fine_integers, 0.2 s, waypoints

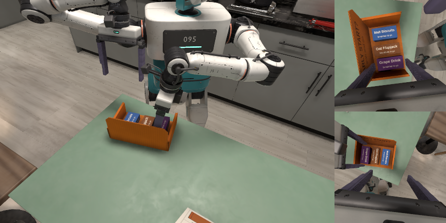R 248 -255 192, 16 -5 -99, -34 -94 0, 128. L 373 -129 68, -6 -16 -99, -94 34 0, 111. Base. Camera 856 -164 608, -70 9 -71, 10 99 2
24844,-25513,19191,30586,-5449,2567,12760,37341,-12874,6823,17239,-24522,1512,11066,0,0,0

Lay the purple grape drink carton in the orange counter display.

24839,-25509,19196,30585,-5449,2569,12800,35409,-12167,11023,17233,-24530,1485,12766,-13,1,-1
